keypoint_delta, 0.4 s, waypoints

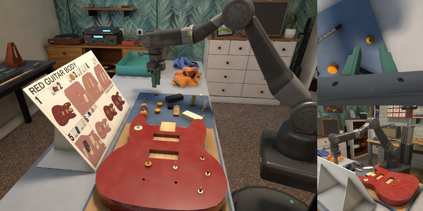R -13 395 985, 0 100 -1, 43 0 90, 31. Camera 471, 0 47 88, 100 0 0

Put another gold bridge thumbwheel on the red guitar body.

R499551500501501500500500501
